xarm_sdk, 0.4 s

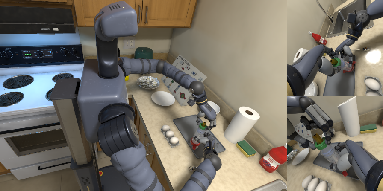R 541 -51 1021, -19 86 -47, 98 21 0, 40, tips 15 20 124, 23 74 125, 6 75 125, -10 43 56, -22 42 51. L 537 -50 1108, 0 1 -100, -66 75 1, 31, tips 16 -24 124, 23 -69 125, 6 -71 125, -10 -40 59, -21 -40 53. Base. Camera 50 -524 1719, 21 77 -61, 98 -20 9
right.set_servo_cartesian([540.8, -51.4, 1021.1, -179.6, -61.9, 101.6])
right.set_gripper_position(351)
right.move_thumb(14.8, 19.7, 124.1)
right.move_index(23.3, 73.8, 125.5)
right.move_middle(6.1, 74.8, 125.4)
right.move_ring(-10.5, 42.7, 56.1)
right.move_little(-22.2, 42.2, 50.8)
left.set_servo_cartesian([537.4, -49.6, 1107.9, 179.6, 0.0, -138.7])
left.set_gripper_position(272)
left.move_thumb(15.9, -24.0, 123.8)
left.move_index(23.2, -68.5, 125.1)
left.move_middle(5.5, -71.0, 124.9)
left.move_ring(-9.6, -40.4, 58.6)
left.move_little(-21.3, -40.1, 53.0)
base.move(0.0, 0.0, 0.0)

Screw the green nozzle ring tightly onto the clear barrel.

right.set_servo_cartesian([540.7, -51.7, 1021.3, -179.6, -61.9, 101.7])
right.set_gripper_position(222)
right.move_thumb(16.3, 39.6, 119.2)
right.move_index(22.4, 64.1, 124.2)
right.move_middle(5.9, 65.5, 123.1)
right.move_ring(-10.7, 43.0, 56.1)
right.move_little(-21.9, 42.3, 50.7)
left.set_servo_cartesian([538.7, -49.4, 1107.7, 180.1, -0.2, -179.3])
left.set_gripper_position(140)
left.move_thumb(16.1, -41.5, 118.8)
left.move_index(22.4, -60.5, 122.7)
left.move_middle(5.7, -61.1, 121.9)
left.move_ring(-10.6, -41.9, 55.8)
left.move_little(-21.2, -40.9, 51.9)
base.move(0.2, 0.0, 0.0)
